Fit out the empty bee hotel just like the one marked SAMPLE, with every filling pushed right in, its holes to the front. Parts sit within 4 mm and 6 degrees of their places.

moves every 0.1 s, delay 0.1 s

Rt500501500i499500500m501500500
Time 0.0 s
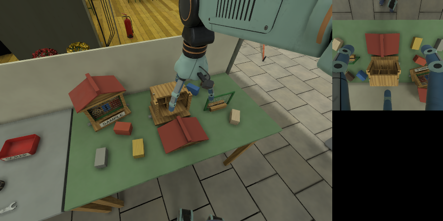C551 R519582335500600499402500519142t500418647i571541647m429541647e549509255

R500506501500499500500t500512500i490494500m510494500
R501514503500497500500
R502528506500494500500t500511499i491495499m509495499
R503542508500490500500t500507499i491495499m509495499
R503553510500488500500t500506500i490495500m510495500
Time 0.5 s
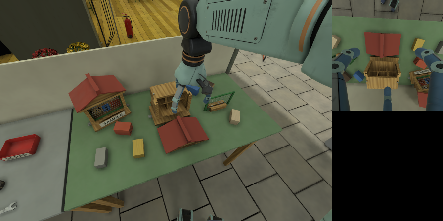C551 R520592337500600499401500512122t500431647i560534647m440534647e549510257

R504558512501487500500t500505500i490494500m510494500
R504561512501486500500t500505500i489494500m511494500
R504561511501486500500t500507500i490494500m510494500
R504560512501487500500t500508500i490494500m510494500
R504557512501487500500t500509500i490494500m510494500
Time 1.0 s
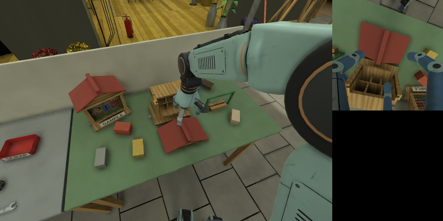C551 R522624343500600499401500487092t500441647i544526647m456526647e545517270

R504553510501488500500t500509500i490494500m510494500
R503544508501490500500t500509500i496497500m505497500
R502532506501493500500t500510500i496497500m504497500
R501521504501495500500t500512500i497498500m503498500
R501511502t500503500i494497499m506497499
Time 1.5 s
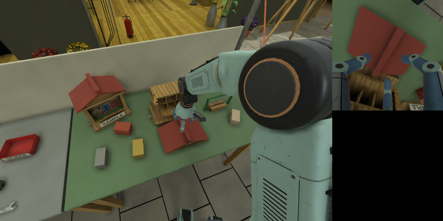C551 R523647348500600500405500469067t500455647i535520647m466520647e543527285

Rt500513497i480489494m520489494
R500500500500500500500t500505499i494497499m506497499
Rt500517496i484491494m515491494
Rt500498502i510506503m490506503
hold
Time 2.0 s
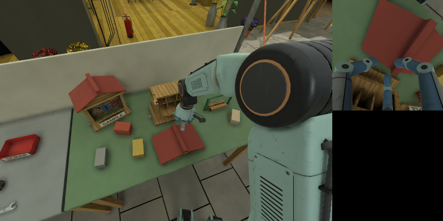C551 R524649348500600500405500468033t500471644i519511643m481511643e542528286

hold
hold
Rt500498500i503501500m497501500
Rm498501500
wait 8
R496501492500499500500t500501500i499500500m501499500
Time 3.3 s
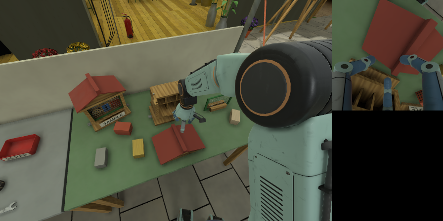C551 R524649348500600500405500468059t500463647i533518646m467519647e542528286

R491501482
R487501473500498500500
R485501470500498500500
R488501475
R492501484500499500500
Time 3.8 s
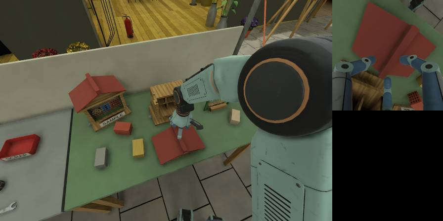C551 R519650338500600500406500465057t500464647i532518646m468518647e541525281

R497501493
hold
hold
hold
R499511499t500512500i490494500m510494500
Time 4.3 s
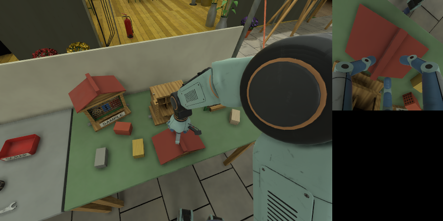C551 R517650333500600500407500464057t500464647i532518646m468518647e540523279

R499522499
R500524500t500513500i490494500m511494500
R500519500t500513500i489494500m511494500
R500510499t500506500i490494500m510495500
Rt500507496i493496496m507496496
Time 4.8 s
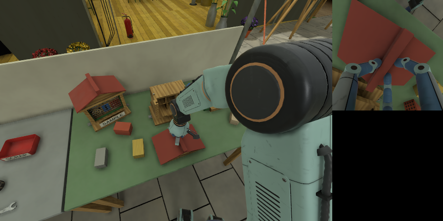C551 R516660333500600500407500464028t500478648i519511647m481511647e538528284

Rt500517489i483489487m518488487
R500501500t500528482i473483477m527482477
Rt500530482i476482480m524482479
Rt500532481i484482487m517481485
Ri486481488m515480486
Rt500530482
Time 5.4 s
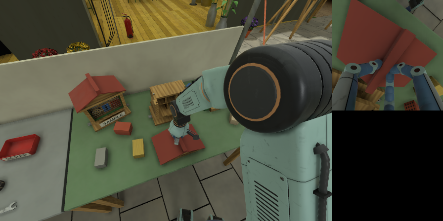C551 R517660333500600500407500464012t500480646i506509640m494509641e538528285

Ri487480487m515479485
hold
Ri488479487m513478485
hold
Ri489479487m512478485
Rt500531481i490479488m512478486
hold
Ri491478489m511477487
R500498500
R500488500i493478489m510477486
R500478500t500532480i493478489m509477486
R500474500500500500500
R500477500i494478490m508477487
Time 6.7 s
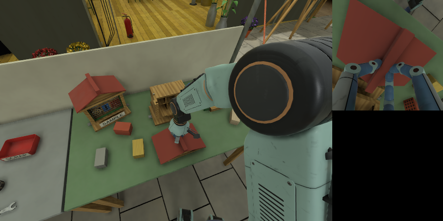C551 R517656333500600500407500464012t500479646i506508641m494508642e539526282

R500485500
Rt500533479i496477490m507476487
hold
Ri497477491m506476488
R502498501
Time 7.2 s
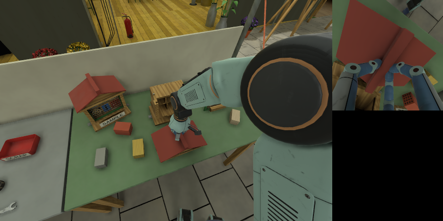C551 R517650333500600500407500464012t500478646i506508641m494508642e540523279

R510498504
R520499507
R531499511
R539499515
R542499516
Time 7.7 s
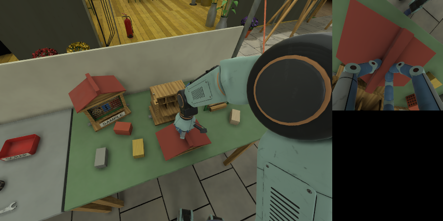C551 R525650336500600500407500464012t500478646i506508642m494508642e544523280

R542500516501500499500
R542499516
R542499515
R538502514t500534478m505476489
R533506512
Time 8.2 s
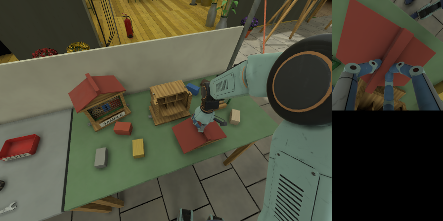C551 R547651345500600500407500464012t500478646i506508642m494508642e553526284

R522512508
R510517503501501499500
R502515501
R500510500
hold
